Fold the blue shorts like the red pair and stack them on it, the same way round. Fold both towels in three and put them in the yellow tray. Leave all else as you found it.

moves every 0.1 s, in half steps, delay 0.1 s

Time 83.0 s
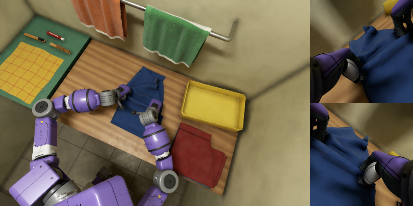C571 R513745327500600500539499592010t514531625i521557627m504556626r487550622e525707233 L471745347500600501449501414010t514468625i521441626m504445626r487451622e384702311

Ri500491498m500493499 Lt502482494i500510497m500505497
Rt501511497i499491497m500496498r500498500 L498510500498500500500t504468486i499518493m501509495
R501510498t503527491i498485494m500493496 Lt506460480i498523490m501512494
Rt505539483i497478489m501490494
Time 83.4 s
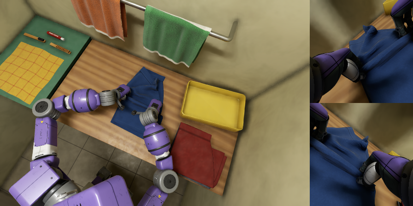C571 R513745327500600500539500592006t514531625i521552626m504553626r487548622e525707233 L471745347500600501449501414005t514465624i522445625m504445625r488449622e384702311

R502510500500500500500t506542480i498476488m501489494
Lt505462480m501513494r500502500
Rt506541479i497476488m501488493 Lr500503500
Rt506541479m501487493 Lt505461480m500513494
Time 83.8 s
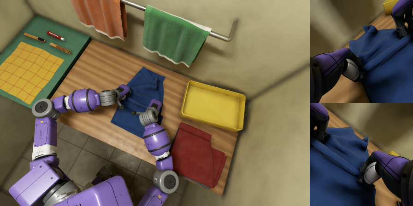C571 R512745327500600501539499592004t514533625i521552626m505553626r487549622e526707233 L471745347500600501449501414004t515464624i524445625m506445625r487449622e384702311

R504504499t506541479 L502504500
R502496500500500500500 L502494500i496521490
R502484500i497475487 L500484498500500500500
R502474500502500500500m501486493 L500474498501500498500
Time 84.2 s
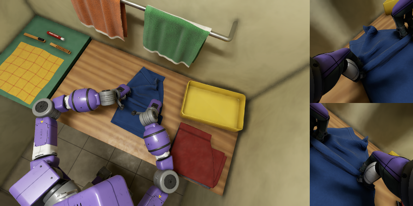C571 R513743327500600500539500592004t514533625i521552626m504553626r487549622e526706233 L471744347500600500449500414004t515463624i521444625m504445626r487449623e384701311

R502468500504500499500 L498466499503500497500i499523489m501514493
R502464500 L498462499
R500462498501500498500 L500462498502500500500
R500460498503500497500 L500460498501500498500
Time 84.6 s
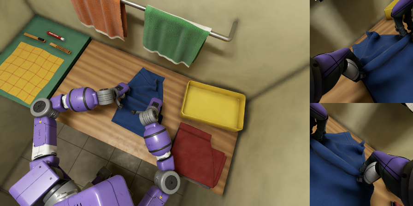C571 R513734327501600503539497592004t515533625i522552626m507554626r487548622e526703233 L471735346502600503448503414004t515464624i520445625m507446625r487450623e384699311

R500458498506500499500 L498458499503500497500
R500458498506500499500 L497458497505500497500t505461479r500502499
R500456498505500497500 L497458497507500496500
R500456498507500496500e507476496 L497456497507500496500
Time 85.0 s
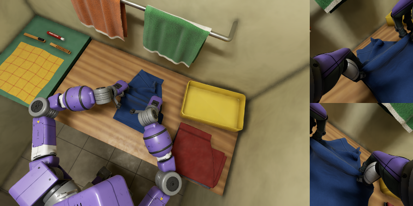C571 R513726327503600507539493592004t515533625i522552626m507554626r487548622e528699232 L471727346504600506449508415004t515464624i520445625m507446625r487450622e383697311

R499458496507498496500 L497456497507500496500e496482499
R499458496507498496500 L499458496507500496500e496482499
R499460496507500496500 L499460494507500496500e496486499
R499462496508500498500 L497462495505500497500
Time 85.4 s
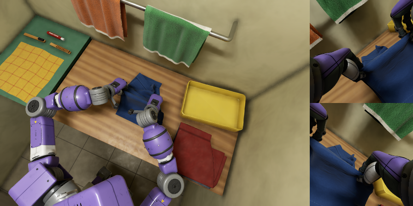C571 R512717326506599513539486591004t515534625i522552626m507554627r487548622e529695231 L471717345507599512449514415004t515464624i520444625m507445625r487450622e382693311

R499464496506500499500 L497464497505500497500
R499466496505500497500 L499466496505500497500
R497472497505500497500 L497472497505500497500
R499476496506500499500 L497476497503500497500
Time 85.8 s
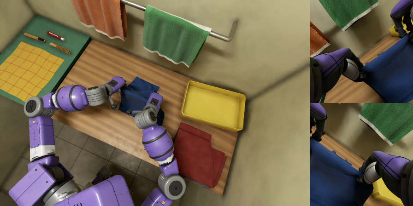C571 R512710326507598517538481590004t515534625i522552626m507554627r487548622e530692230 L470710344509598516449519416004t515463624i520444625m507445626r487450622e381691310

R500482498 L500482498501500498500
hold
hold
hold
hold
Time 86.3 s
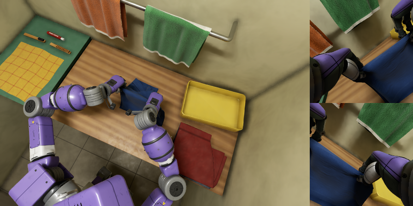C571 R512708325507598519538480590004t515534624i522552626m507554627r487548622e530691230 L470708344510598517449520416004t515463624i520444625m507445626r487450622e381691310

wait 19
R500484498503500497500 L498486499504500499500
R499470496505500497500 L497470497507500496500
R499458494507500496500 L497458495507502494500
R499452494509500496500 L499452494509502494500
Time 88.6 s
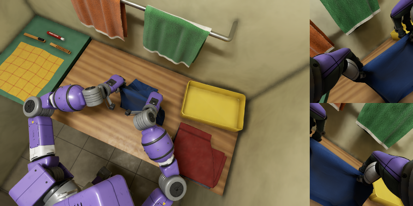C571 R512703325509597521538477590004t515534624i522552626m507554627r487548622e530689230 L470704344512597520449523417004t515463624i520444625m507445626r487450622e381690310

R499448494511500495500e504474493 L499448494511500493500
R499444494511500495500e504472491 L496444493511500493500
R499442494511500495500e502472493 L496440493511502493500
R497442495513500495500 L496440493511502493500e500482500
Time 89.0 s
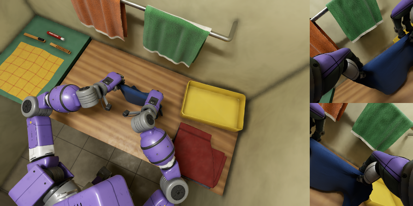C571 R512691324513595529537468587004t515534624i522552626m507554627r487548622e531683228 L470691343517595527450532420004t515463624i520444625m507445626r487450622e381686310

R499444494513500495500 L498444492511502493500e501482498
R499440494511500495500 L498442492511502493500e497480497
R499446494511500495500 L497448495511500493500
R497452497511500493500 L497450495511500493500
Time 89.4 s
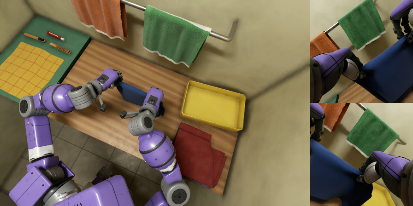C571 R511679323516591537536459584004t515534624i522552626m507554627r487548622e531678227 L469679341522591535451541423004t515463624i520444626m508445626r487450622e381682309

R499460496509500496500 L499460496507502496500
R499466496505500497500 L499466496505502497500
R500480498503500497500 L500480498503500497500
hold
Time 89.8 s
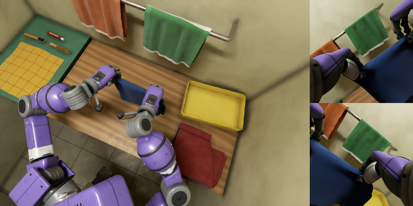C571 R511670323519589542535454581004t515534624i522552626m507555627r487548622e530676227 L469671341525588539451547426004t515463624i520444626m508445626r487450622e382681309

hold
hold
hold
hold
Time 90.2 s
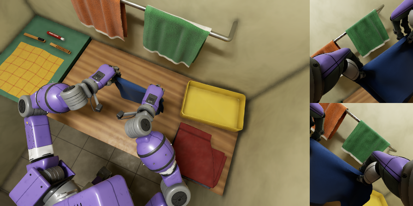C571 R511670323519588543535453581004t515534624i522552626m507555627r487548622e530676227 L469671341526588539452547426004t515463624i520444626m508445626r487450622e382681309

hold
hold
hold
hold
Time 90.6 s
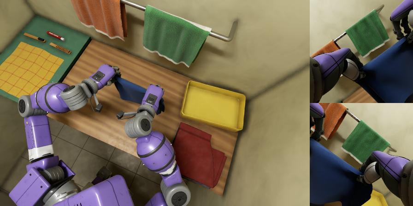C571 R511670323519588543535453581004t515534624i522552626m507555627r487548622e530676227 L469671341526588539452547426004t515463624i520444626m508445626r487450622e382681309

hold
hold
hold
hold
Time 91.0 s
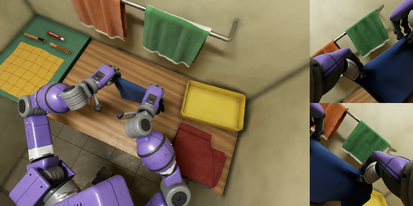C571 R511670323519588543535453581004t515534624i522552626m507555627r487548622e530676227 L469671341526588539452547426004t515463624i520444626m508445626r487450622e382681309

hold
hold
hold
hold
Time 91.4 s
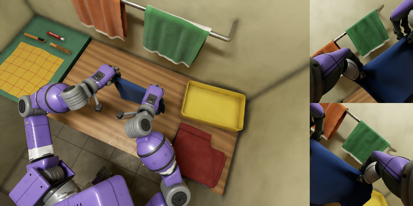C571 R511670323519588543535453581004t515534624i522552626m507555627r487548622e530676227 L469671341526588539452547426004t515463624i520444626m508445626r487450622e382681309

hold
hold
hold
hold
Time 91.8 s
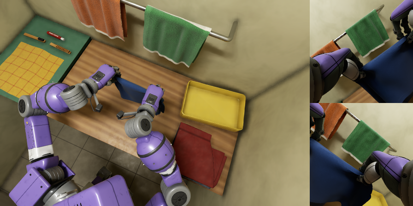C571 R511670323519588543535453581004t515534624i522552626m507555627r487548622e530676227 L469671341526588539452547426004t515463624i520444626m508445626r487450622e382681309

hold
hold
R513498493 L511496493501500498500
R528496487502500500500 L526496488503502497500
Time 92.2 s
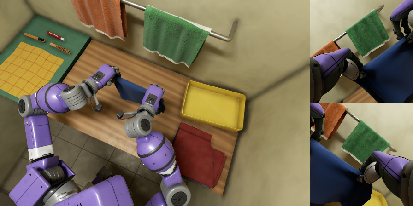C571 R511670323519588543535453581004t515534624i522552626m507555627r487548622e531676226 L470670341526588540452547426004t515463624i520444626m508445626r487450622e382681310

R537496485504500499500 L535496483
R539496482504500499500 L539494482504502499500
R543494481504500499500 L541494482503502497500
R545494481504502499500 L545494481503502497500t505462480
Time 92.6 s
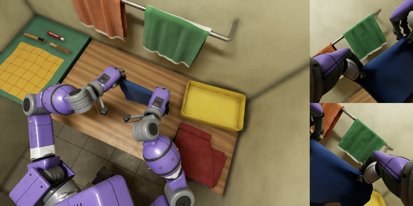C571 R520669319520587545535451580004t515534624i522552626m507555627r487548622e536678221 L478669337528587541451550428004t515463624i520444626m508445626r487450622e390679311

R548496478503502497500 L548494478503502497500e542486502
R552496477505500497500 L552494477503502497500e539484501
R554494477506500499500 L554494477505504497500
R558494476506502499500e524506463 L556494476505504497500
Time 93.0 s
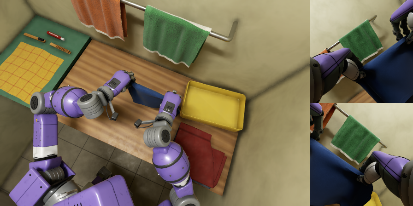C571 R531668315521585548534448578004t515534624i522552626m507555627r487548622e542681214 L489668333530585543451552430004t516463624i520444626m508445626r487450622e399677312

R560496475506502499500 L558496476503502495500
R562496475505502497500 L560496475505502495500
R562498475 L562496475505504497500
R562498475506500499500 L562496475505504497500
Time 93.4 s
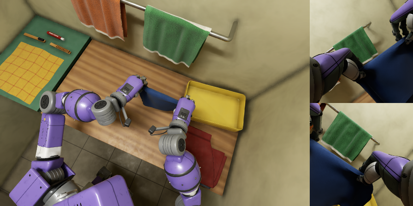C571 R544668310523583551535444575004t515534624i522552626m507555627r487548622e546683206 L502667328533583545451556433004t516463624i520444626m508445626r487450622e411675311

R562498475508502498500 L560498475505504497500
R564498474505502497500 L561500473505502495500
R562498475505500497500e512506466 L560500475505502495500e550492484
R562498477505500497500e512506466 L560498477505502497500e548492484
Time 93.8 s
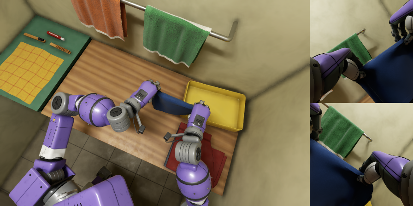C571 R558667305525581554534441573004t514535624i522552626m507555627r487548622e550686199 L516667322536580547451560436004t516463624i520443626m508445626r487450622e423674308

R560498477505502497500e509508471 L558496478505502497500e547494482
R558500478 L558498478503502495500e547494480
R556500478504500499500 L556498478503502495500
R553498479505500497500 L553498479505502497500
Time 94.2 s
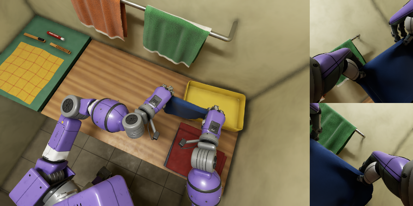C571 R572667300526579556534438571004t514535624i522552626m507555627r487548622e552688193 L530667318539578549452562439004t516462624i520443626m508445626r487450622e434673304

R553498481505502497500 L551498480505504497500
R547500482506500499500 L545500483
R543500483504500499500 L542500486503502497500
R542498486503502497500 L540500486503502495500
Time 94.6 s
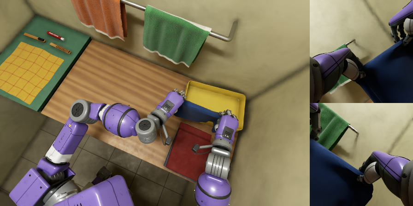C571 R583667296528576559533435568004t514535624i522552626m507555627r487548622e553689190 L541667314541576550451565441004t516462624i520443626m508445626r487450622e443673299

R536498487 L536500487503502495500
R528500489504500499500 L528500489e522492482
R517500494e502496493 L515498494
Re501494496
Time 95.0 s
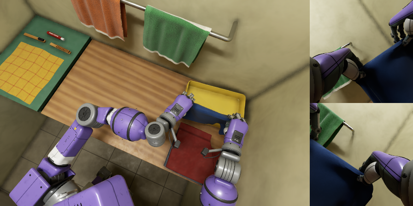C571 R591667293529574560533433567004t514535624i522552626m507555627r487548622e553690189 L548667311543575551452567443004t516462624i520443626m508445626r487450622e448672296

L500498498
hold
L500500500
hold
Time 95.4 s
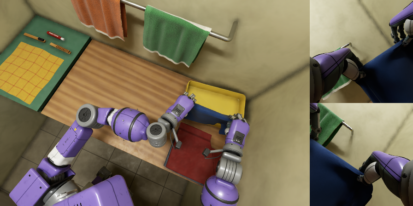C571 R591667293529574560533433567004t514535624i522552626m507555627r487548622e553689188 L549667311543574551452567443004t516462624i520443626m508445626r487450622e448672296

hold
hold
hold
hold
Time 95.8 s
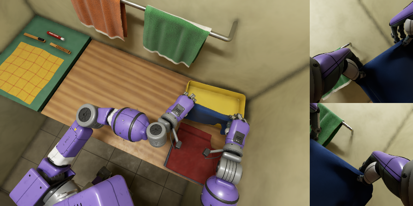C571 R591667293529574560533433567004t514535624i522552626m507555627r487548622e553689188 L549667311543574551452567443004t516462624i520443626m508445626r487450622e447672296

hold
hold
hold
hold
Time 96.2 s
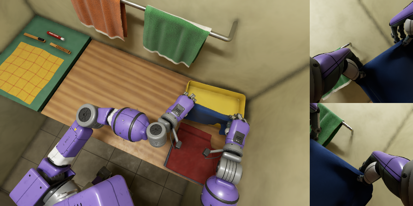C571 R591667293529574560533433567004t514535624i522552626m507555627r487548622e553689188 L549667311543574551452567443004t516462624i520443626m508445626r487450622e447672296

hold
hold
hold
hold
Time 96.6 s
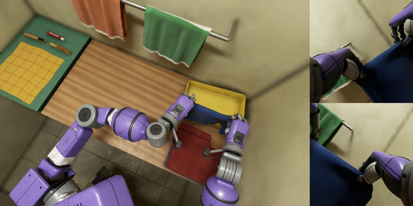C571 R591667293529574560533433567004t514535624i522552626m507555627r487548622e553689188 L549667311543574551452567443004t516462624i520443626m508445626r487450622e447672296

hold
hold
hold
hold
hold
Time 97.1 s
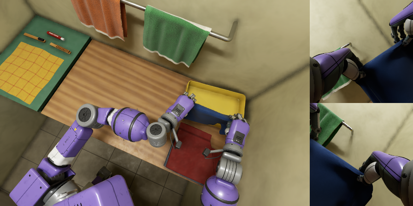C571 R591667293529574560533433567004t514535624i522552626m507555627r487548622e553689188 L549667311543574551452567443004t516462624i520443626m508445626r487450622e447672296

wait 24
R511498493 L511498493
R524500488 L524500488502500500500
R533500484 L531500484
R534502486500500498500 L533502484
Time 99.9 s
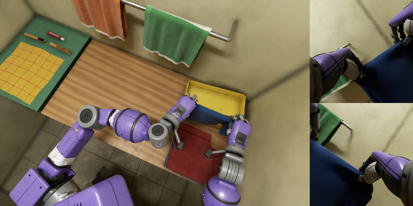C571 R594667292529574561533433567004t514535624i522552626m507555627r487548622e553689188 L552667310543574552452567444004t516462624i520443626m508445626r487450622e451672293

R532502486 L531502484
R531502484501500498500 L531502482501500498500
R529504485 L529504483
R525506486 L525506484e519490477
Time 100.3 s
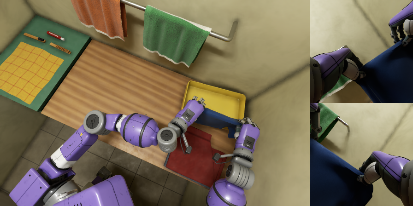C571 R602668289530574561532432566004t514535624i522552626m507555627r487548622e553690187 L559667306544573552453568444004t516462624i520443626m508445626r487450622e458672287

R520508489 L517508486e510486483
R512510491 L510508489e504490491
R504518491 L504518491e500494498
R499530488 L499530488e497502505
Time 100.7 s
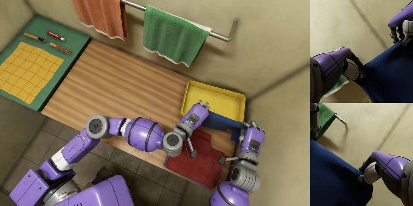C571 R605670286530574561532432566004t514535624i522552626m507555627r487548622e554691185 L563670303544573552453568444004t516462624i520443626m508445626r487450622e459670285

R499538486 L497540486
R497544486498500500500 L496544484499500502500
R494542485 L497542486
R494540485498500500500 L495540487498500500500
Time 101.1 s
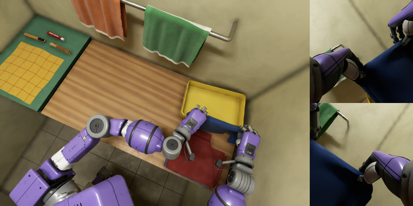C571 R605679283530574560532433567004t514535624i522552626m507555627r487548622e555697179 L562679300543574552452567444004t516462624i520443626m508445626r487450622e459674286

R495536487 L495536487498500500500
R495534489499500502500 L495534489497500503500
R495532489 L495532489e502506501
R497530488498500500500 L495530489
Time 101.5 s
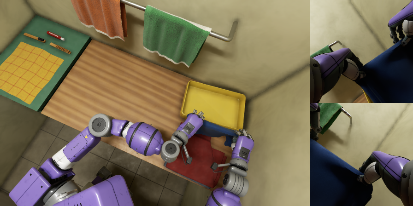C571 R604687280529575559533434568004t514535624i522552626m507555627r487548622e555700174 L561687298542575550451566443004t516462624i520443626m508445626r487450622e459677288

R495528489498500500500 L495528489498500500500
R496524491498500500500 L496526491
R496520493498500500500 L496522493499500502500
R496518493 L496518493
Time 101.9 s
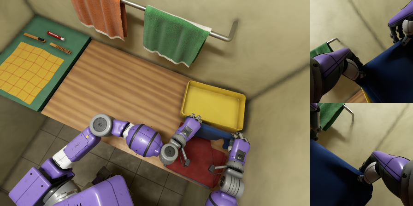C571 R603693278529576558533435568004t514535624i522552626m507555627r487548622e554703171 L561693295542576550451565442004t516462624i520443626m508445626r487450622e459679288

R499512494
L500502498
hold
hold
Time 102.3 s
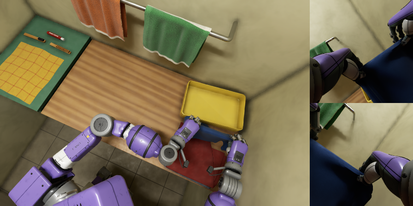C571 R603695277529576558533435569004t514535624i522552626m507555627r487548622e554703170 L560695294541577549450564442004t516462624i520443626m508445626r487450622e459680288

hold
hold
hold
hold
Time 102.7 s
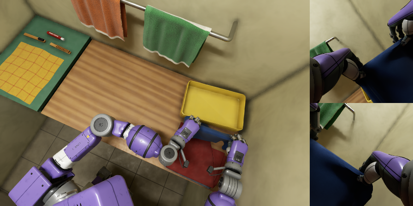C571 R603695277529576558533436569004t514535624i522552626m507555627r487548622e554703170 L560695295541577549450564442004t516462624i520443626m508445626r487450622e459680288

hold
R494500493 L494500493
R490502486499498502500 L490502486
R489504478e500492473 L489504480498500500500
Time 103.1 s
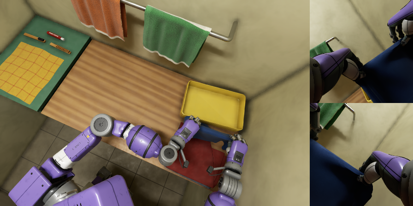C571 R602695276528577557534436569004t514535624i522552626m507555627r487548622e554703168 L559695293541577549450564442004t516462624i520443626m508445626r487450622e459680289

R488504476498500500500 L489504478
R488506476498500500500 L486506475
R488510476499500502500 L488508474498498500500e500496498
R488516474497500503500 L488514476497498503500e503494495
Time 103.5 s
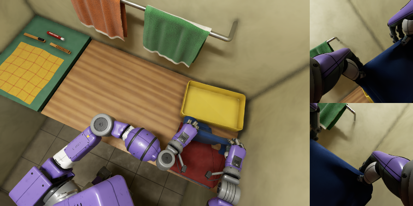C571 R599697270528578556534437570004t514535624i522552626m507555627r487548622e554703162 L557697288541577548451563440004t516462624i520443626m508445626r487450622e459680288

R490518476 L490518476497500503500
R490522476497500503500 L490524476497500503500
R490528476497500503500 L490530476497500503500
R490530476497498503500 L490530476497500503500
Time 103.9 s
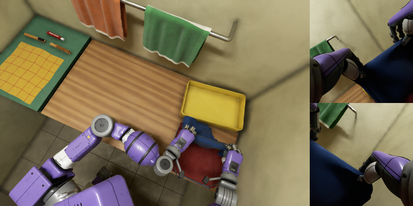C571 R597701266526580554535440571004t514535624i522552626m507555627r487548622e552703155 L555701283539579547449561439004t516462624i520443626m508445626r487450622e460682288

R490532476495498503500 L490530476497500503500
R490530478494500501500 L492530475495500505500
R490528478494500501500 L492528475495500505500
R492526475495500503500 L490526476497500503500
